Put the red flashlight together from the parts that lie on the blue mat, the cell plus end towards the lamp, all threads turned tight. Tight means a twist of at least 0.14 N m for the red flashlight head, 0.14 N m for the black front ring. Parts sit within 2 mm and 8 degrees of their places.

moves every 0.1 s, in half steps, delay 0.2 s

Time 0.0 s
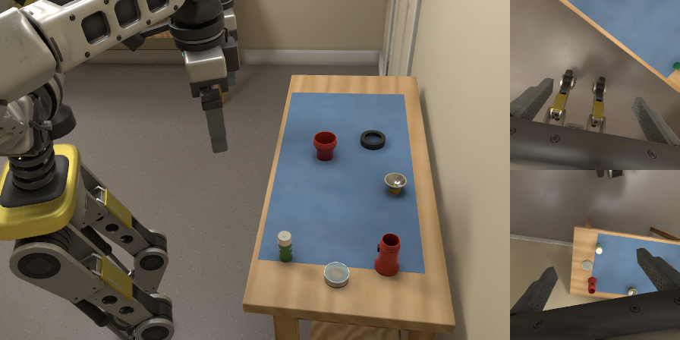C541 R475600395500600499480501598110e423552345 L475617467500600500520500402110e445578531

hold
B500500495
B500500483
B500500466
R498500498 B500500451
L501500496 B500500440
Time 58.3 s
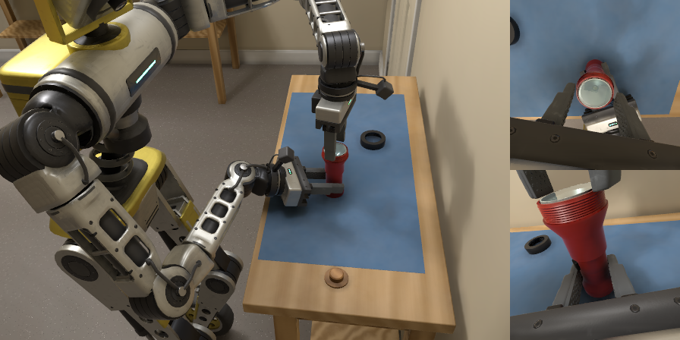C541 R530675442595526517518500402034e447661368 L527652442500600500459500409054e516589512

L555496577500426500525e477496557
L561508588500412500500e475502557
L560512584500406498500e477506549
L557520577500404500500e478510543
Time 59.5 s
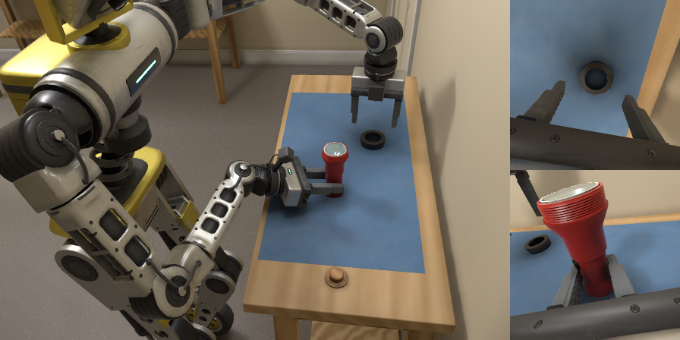C541 R530675442595526517518500402034e447661368 L555668482500600500597500474079e507595532

hold
hold
hold
L500518500502500500500
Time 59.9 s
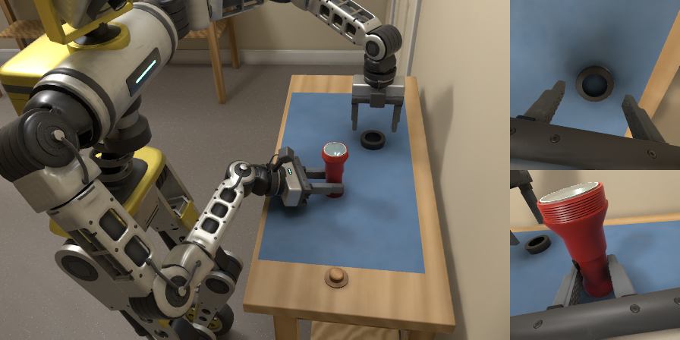C541 R530675442595526517518500402034e447661368 L555671482500600499598500480079e507597532

L500536502
L500542500e508510487
L500536500
L500522500
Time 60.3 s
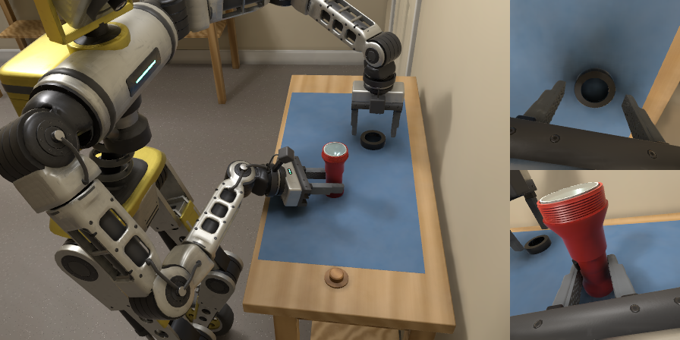C541 R530675442595526517518500402034e447661368 L556676482500600500598500480079e507599531

L500512502
hold
hold
hold
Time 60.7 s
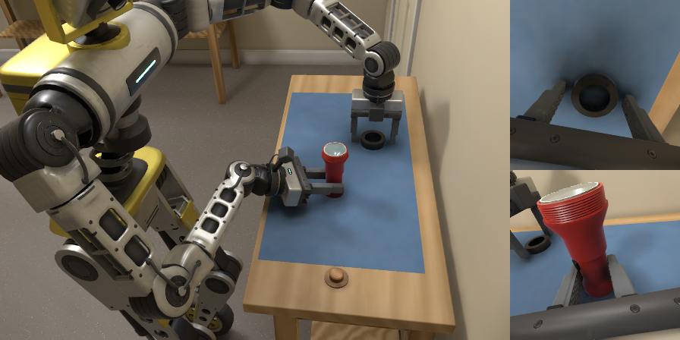C541 R530675442595526517518500402034e447661368 L556681482500600500598500480079e508600530

L500500500500500500460
L500500500500500500460
L500500500500500500460
L500500500500500500490
L500488500500500500490
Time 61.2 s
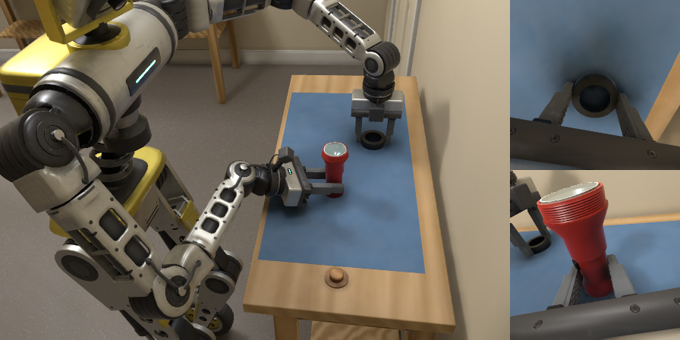C541 R530675442595526517518500402034e447661368 L556681482500600500598500480059e508600530

L498468498500500500490
L495440493
L491416484
L479408470500498502500
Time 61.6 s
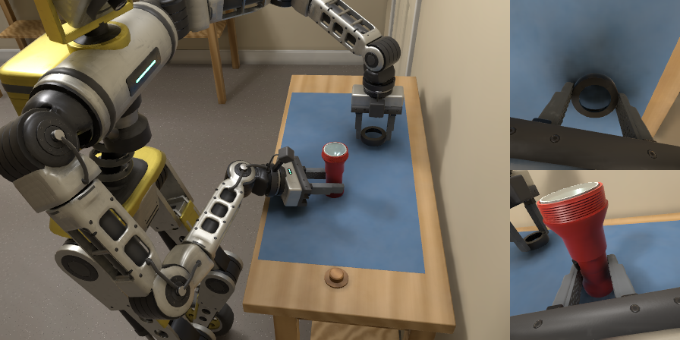C541 R530675442595526517518500402034e447661368 L555674481500600500598500480059e507598531

L467412455e503462492
L458424441e507462485
L450440430500498500500
L443456421
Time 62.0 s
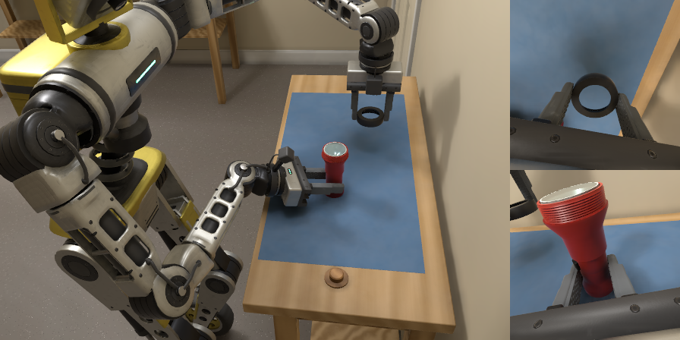C541 R530675442595526517518500402034e447661368 L550657474500600500598500481059e507592532

L440468414500498502500
L439478412
L437488411500498500500e525486440
L445498425e520486445
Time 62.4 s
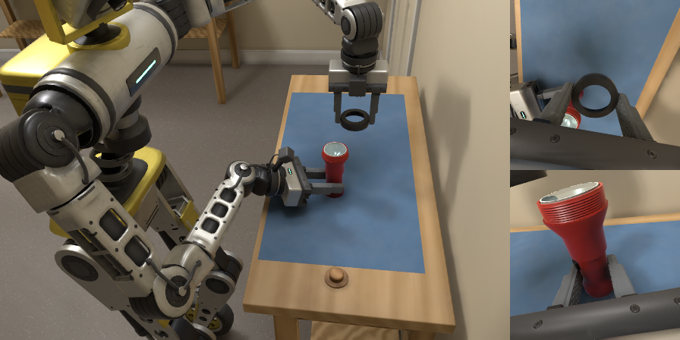C541 R530675442595526517518500402034e447661368 L536647454500600500598500482059e512586522

L463510448
L479516472
L492514488
L498510498
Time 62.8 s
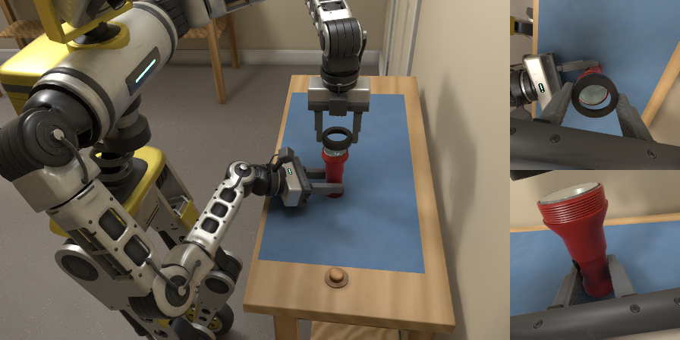C541 R530675442595526517518500402034e447660368 L527648443500600500599500483059e515585514

hold
hold
hold
L502504500
L502510498
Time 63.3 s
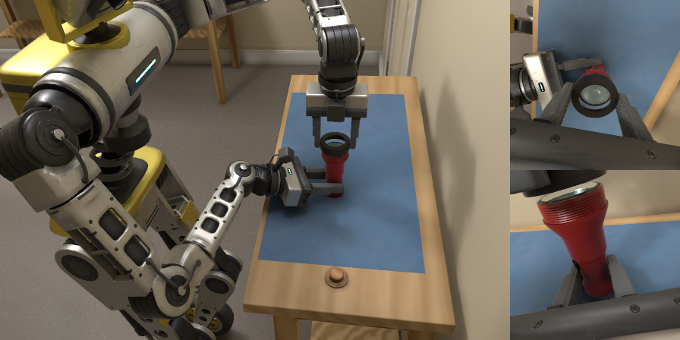C541 R530675442595526517518500402034e447660368 L527650442500600500599500483059e515586512

L502514498
L500514500
L500512502
L500510500
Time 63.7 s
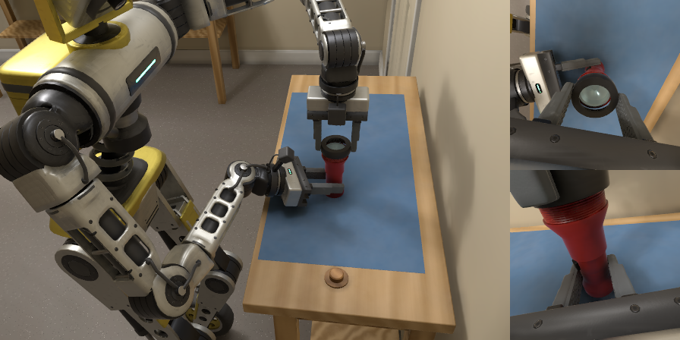C541 R530675442595526517518500402034e447660368 L527652442500600500599500483059e516587512

L500506500
hold
hold
L500502500498528500500
L502502500498562500500
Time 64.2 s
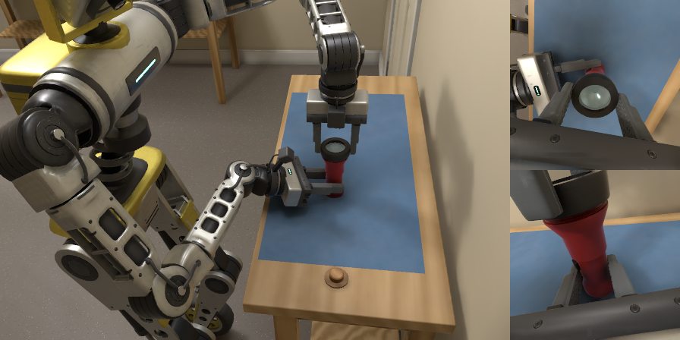C541 R530675442595526517518500402034e447660368 L527653442500600500599500483059e516588512

L502504498500590500500e500500500
L502504498500608498500
L502502498500618498500
L502502500500620500500
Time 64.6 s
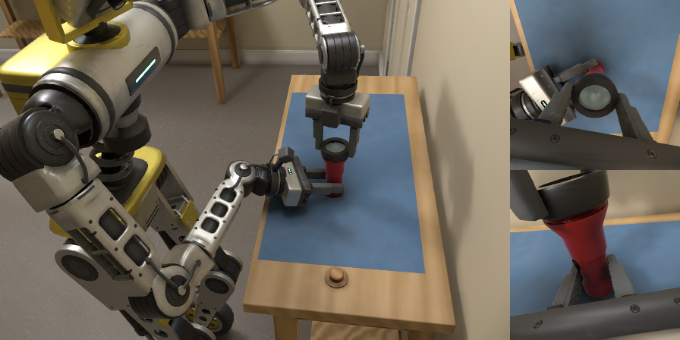C541 R530675442595526517518500402034e447660368 L527653442500600500584500446059e516588512

L502502498498620500500e500502502
L502502498498618500500
L500502498500618500500
L500502498500620498500e500502500
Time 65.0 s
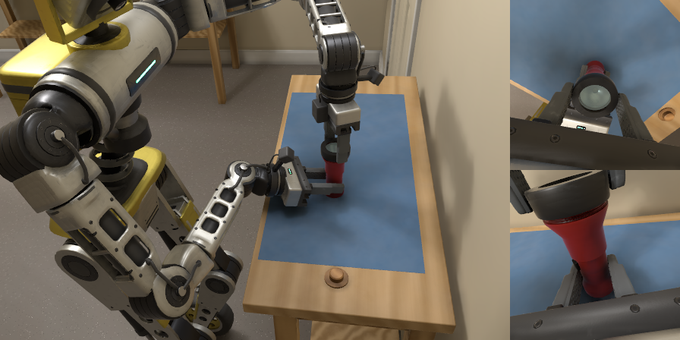C541 R530675442595526517518500402034e447661368 L527653442500600500501500400059e516589512

L500502498498620500500
L500502498498618500500
L500502498500618500500e500500500
L500502498500620500500
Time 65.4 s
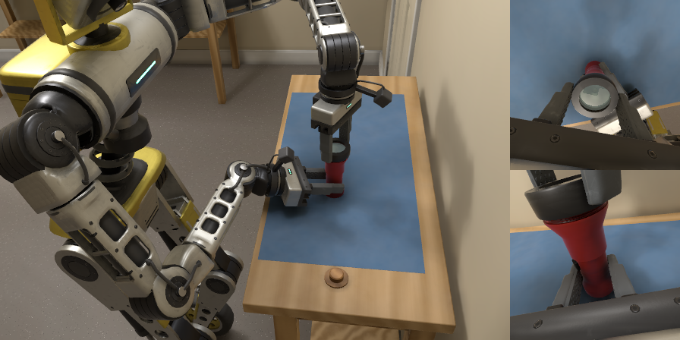C541 R530675442595526517518500402034e447661368 L527653442500600500430500428059e516590512

L500502498500620500500
L500502500498618500500e500502500
L500502500498618500500
L500502500500620500500
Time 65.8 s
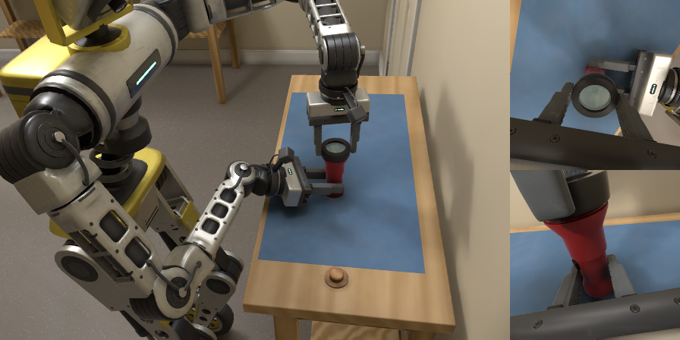C541 R530675442595526517518500402034e447661368 L527653441500600500400500509059e516591512

L500502500500618500500
L500502500500618500500e500498500
L500502500500618498500
L500502500500618498500
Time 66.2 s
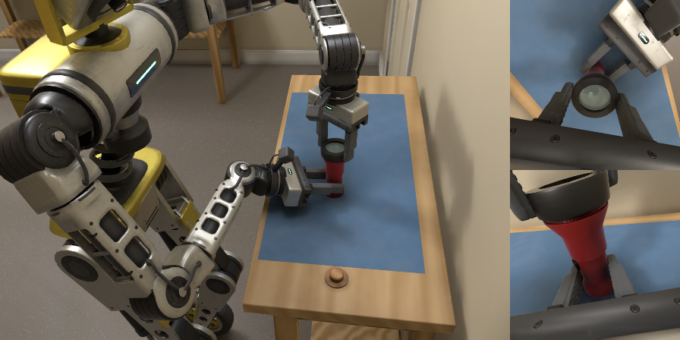C541 R530675442595526517518500402034e447661368 L527653442499600500444500583059e516592513

L500502500500618500500
L500502500500618500500e500498500
L500502500500618500500
L500502500500616500500
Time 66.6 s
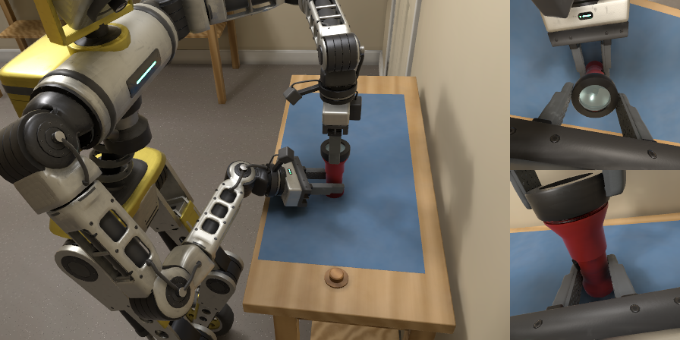C541 R530675442595526517518500402034e447661368 L527654442500600500529500596059e516592513

L500502500500594500500
L500502500500568500500
L500502500500536500500
L500502500500512500500
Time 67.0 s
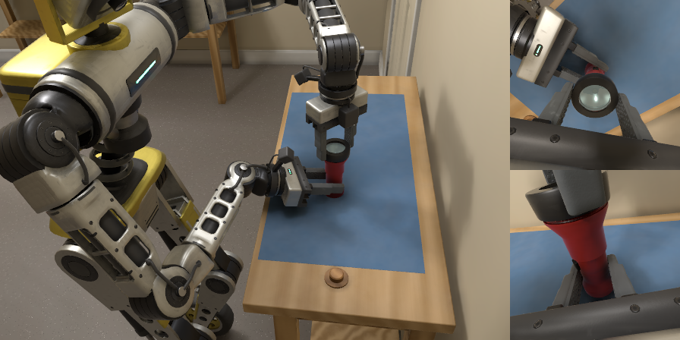C541 R530675442595526517518500402034e447661368 L527654442500600500592500540059e516593513

hold
hold
L500502500500498500510
hold
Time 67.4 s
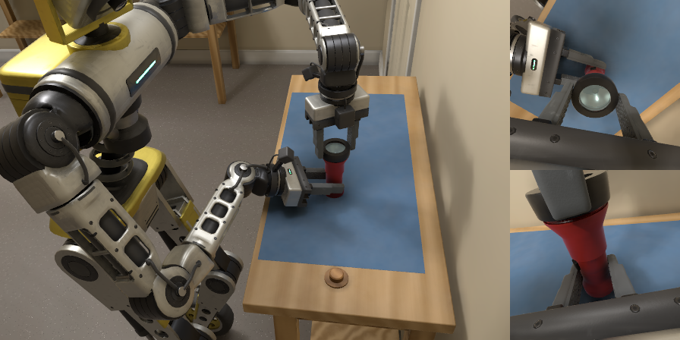C541 R530675442595526517518500402034e447661368 L527654442500600500596500529059e516593513

hold
hold
L500498500500484500500e500494500
L500498500500456500500
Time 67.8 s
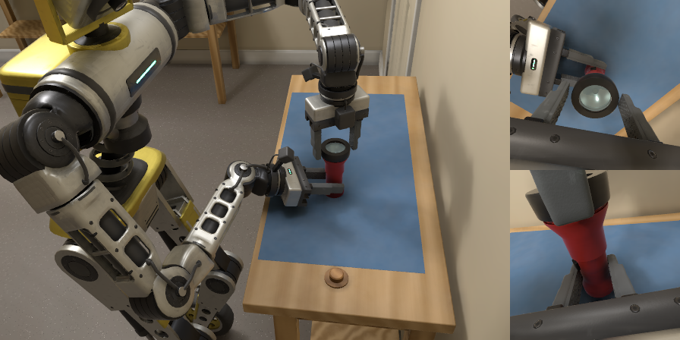C541 R530675442595526517518500402034e447661368 L527654442500600500595500530069e516593513

L500500500500426500500
L500500500500400500500e500498500
L500500500500386500500
L500500498500382500500e500496500
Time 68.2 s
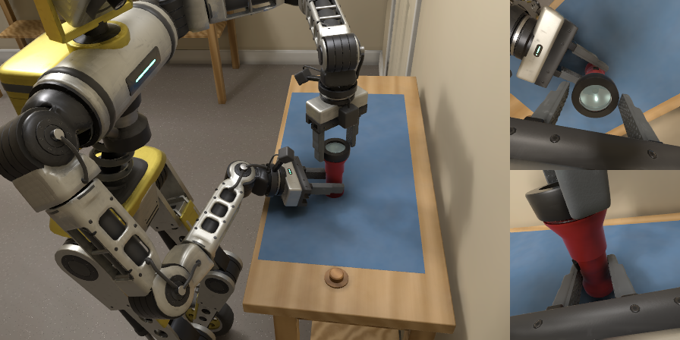C541 R530675442595526517518500402034e447660368 L527654442500600500582500558069e516593513

L500500500500382500500
L500498500500382500500e500496500
Re502504500 L500500500500382500500
L500500500500382500500e500494500
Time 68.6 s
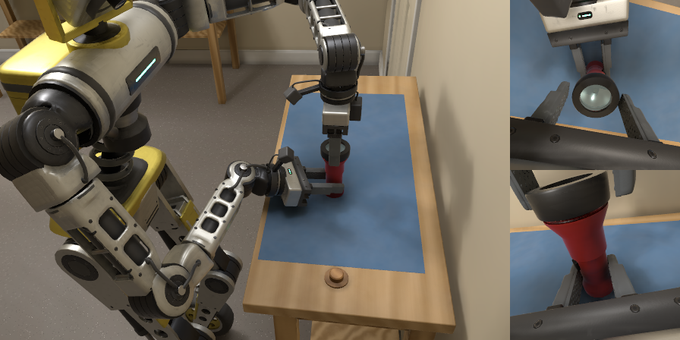C541 R530675442595526517518500402034e447660368 L527654441500600500509500600069e516592513

Re502504500 L500500500500382500500
L502500500500382500500e500494500
L500502500500382500500
L500498500500382500500
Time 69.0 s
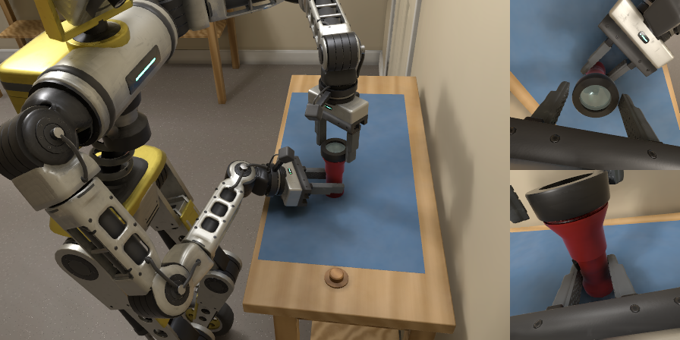C541 R530675442595526517518500402034e447660368 L527654442500600500421500561069e516591513

L498500500500382500500e500496498
L500500500500382500500
L500500500500382502500e498490498
L500500500500382502500
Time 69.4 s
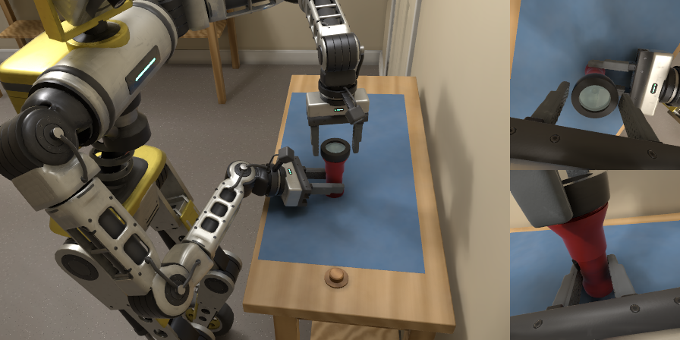C541 R530675442595526517518500402034e446660368 L527654442501600500403501477069e516590513

L502498500500382500500
L500498500500382500500
L500500500500382500500
L500500500500382500500e500492498
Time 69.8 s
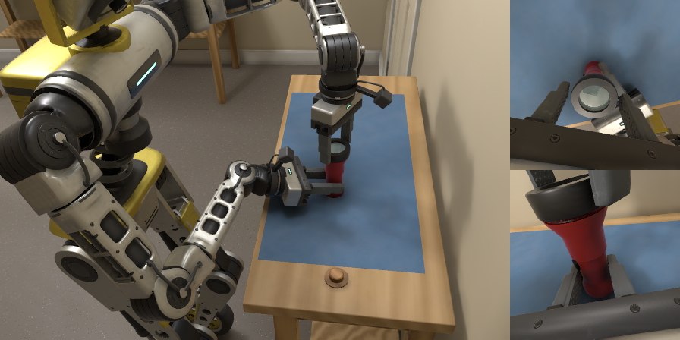C541 R530675442595526517518500402034e447661368 L527653441500600500446500416069e516589512

L500502500500382500500
L500502500500382500500
L500500500500382502500e500498500
L500498500500382500500
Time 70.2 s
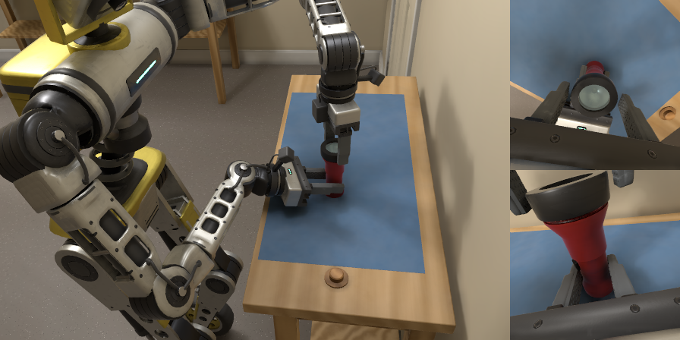C541 R530675442595526517518500402034e447661368 L527653442500600500531500405069e516589512

L500500500500396500500
L498502500500420500500e500496500
L500500500500448500460
L500498500500478500460
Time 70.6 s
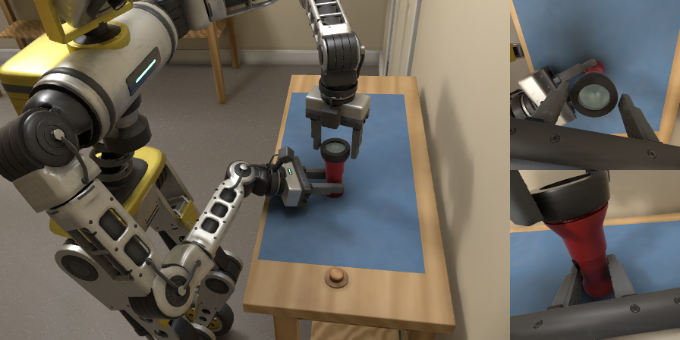C541 R530675442595526517518500402034e447660368 L527654442500600500592500461069e516588512

L500500500500494500490
L500500500500500500490
L500500500500516500490
L500500500500544500500
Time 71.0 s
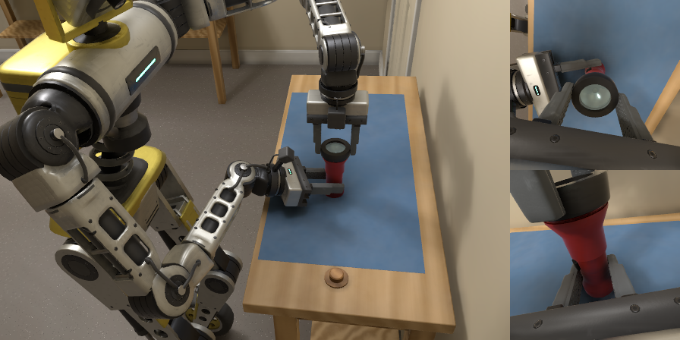C541 R530675442595526517518500402034e447660368 L527654442500600500599500484058e516588512

L500500500500576500500
L500500500500600500500e500502502
L500500500498612500500
L502500500500618500500e500502502
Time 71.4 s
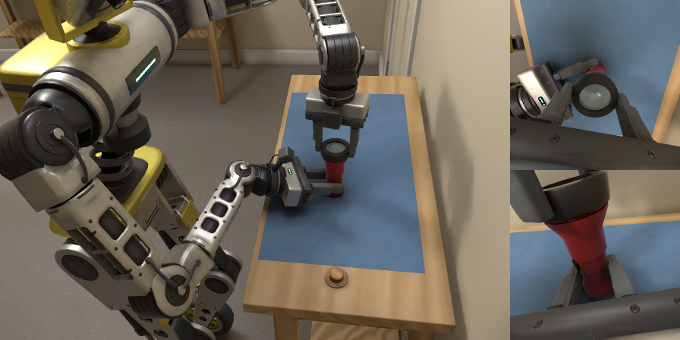C541 R530675442595526517518500402034e447660368 L527654442500600500589500454058e516589512

L502500500500620500500
L502500498500618500500
L500500500500618500500e500500500
L500500498498618498500
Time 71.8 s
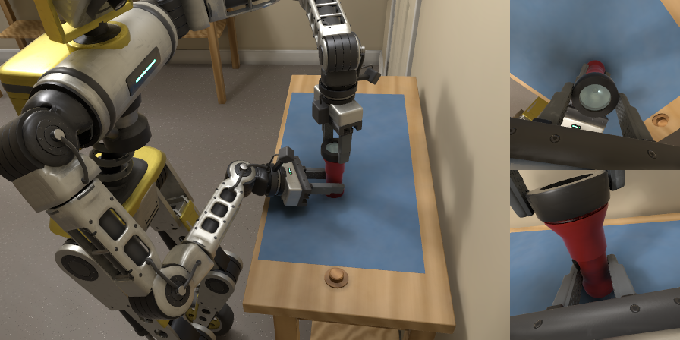C541 R530675442595526517518500402034e447660368 L527654442500600500522500402058e516589512

L500500498498618498500
L500500500500618500500e500500500
L500500500500618500500
L500500498500618500500
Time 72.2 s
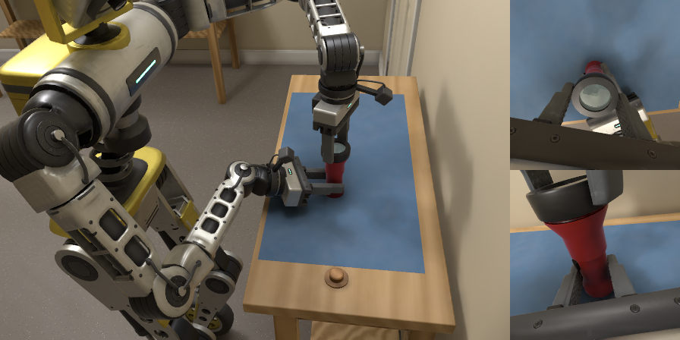C541 R530675442595526517518500402034e447661368 L527654442500600500438500421058e516590513

L500500498500620500500e500500500
L500502500500620500500
L500502500500618500500
L500502500500618500500
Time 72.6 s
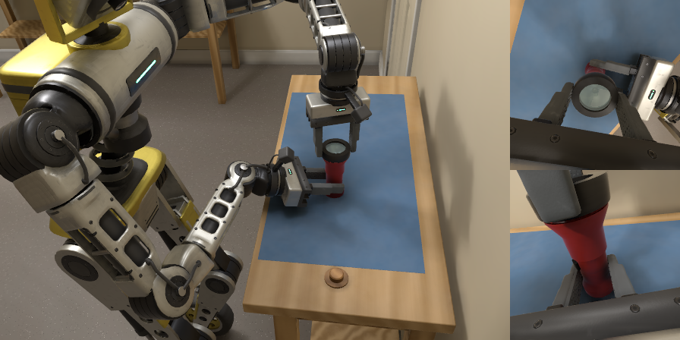C541 R530675442595526517518500402034e447661368 L527654442500600500400500510058e516591512

L500502500500618500500e500498500
L500502500500618500500
L500502500500618500500
L500502500500618500500e500500500
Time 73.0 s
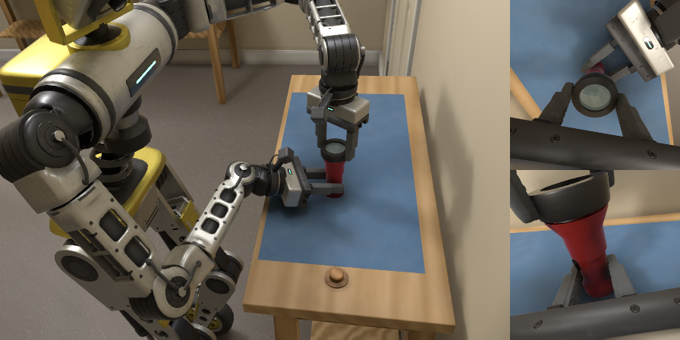C541 R530675442595526517518500402034e447661368 L527654442500600500436500577058e516591513

L500502500498618500500
L500502500498620500500
L500502500500620500500
L500502500500618500500e500498500
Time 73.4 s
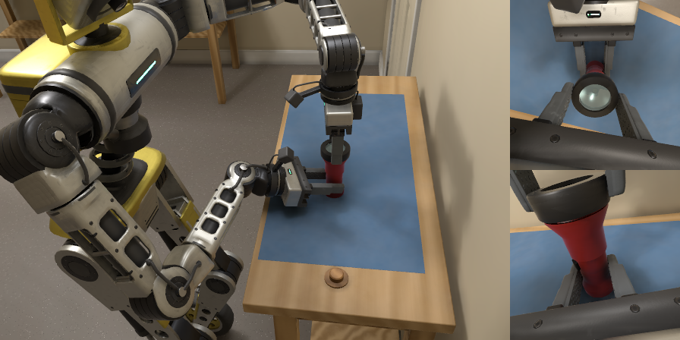C541 R530675442595525517518500402034e447661368 L527654442500600500519500598058e516591513

L500502500498604500500
L500502500498582500500
L500502500500552500500
L500502500500522500500
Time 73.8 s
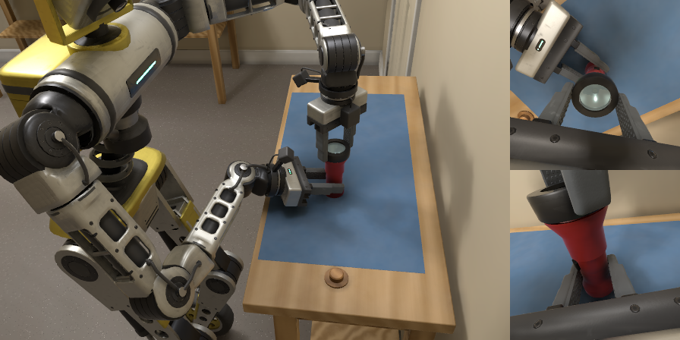C541 R530675442595526517518500402034e447661368 L527654442500600500586500551058e516592513

hold
hold
L500502500500500500510
hold
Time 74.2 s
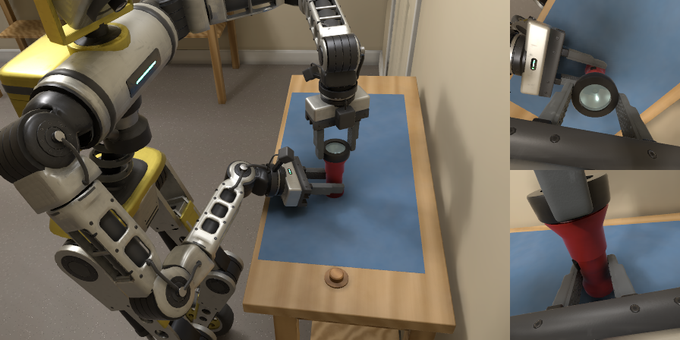C541 R530675442595526517518500402034e447661368 L527654442500600500596500529058e516592513

hold
hold
L500498500500494500500
L500498500500470500500
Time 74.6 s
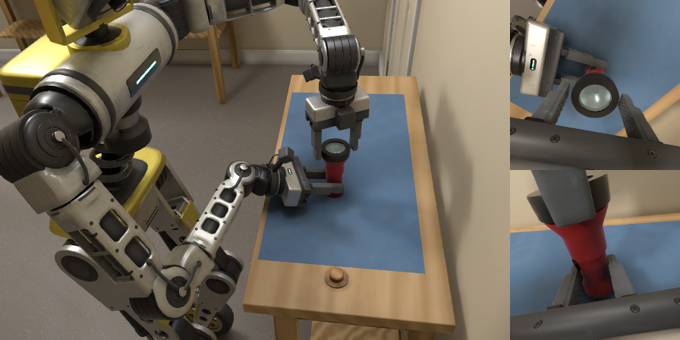C541 R530675442595526517518500402034e447661368 L527654442500600500596500529068e516593513

L500500500500440500500
L500500500500412500500e500494500
L500500500500392500500
L500500500500384500500
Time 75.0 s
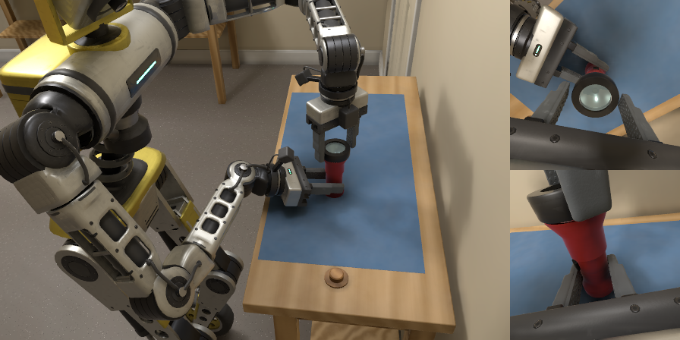C541 R530675442595526517518500402034e447661368 L527654442500600500582500557068e516593513

L500500500500382500500e500498500
L500500500500382500500
L500500500500382500500e500496498
L500500500500382500500
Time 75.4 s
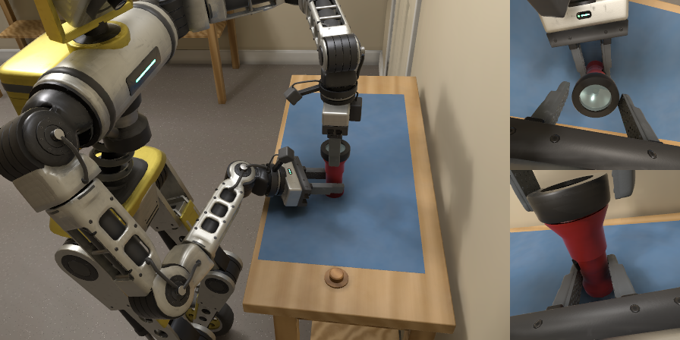C541 R530675442595526517518500402034e447660368 L527654441500600499499501600068e516592513

L500498500500382500500e500496498
L500500500500382500500
L500500500500382500500e500496498
L500500500500382502500
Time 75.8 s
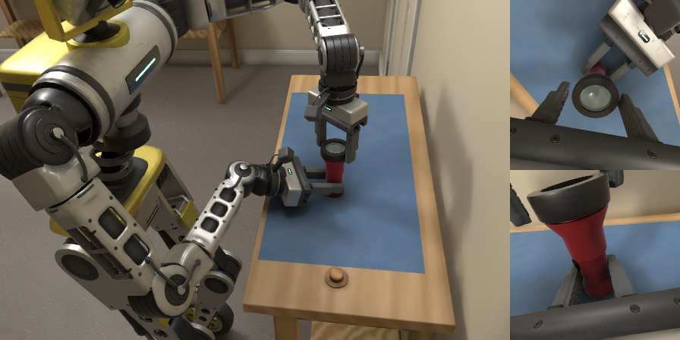C541 R530675442595526517518500402034e446660368 L527654442500600500429501570068e516591513

L500500500500382502500e498494498
Re502508500 L500500500500380500500
L500498500500380500500
L500498500500382500500
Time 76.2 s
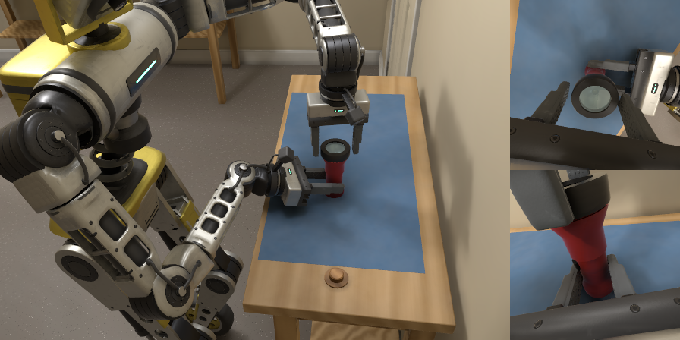C541 R530675442595525517518500402034e447661368 L527654442500600500401500489068e516591513

L500502500500382502500
L500500500500382500500
L500500500500382500500
L500500500500382500500e500496498
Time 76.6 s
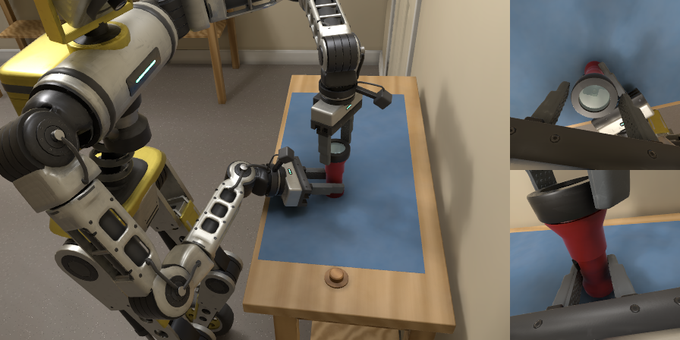C541 R530675442595526517518500402034e447661368 L527654441500600499446500416068e516590512

L500500500500382500500
L500500500500382500500e500494500
L500500500500382500500
L500500500500382500500e498490498
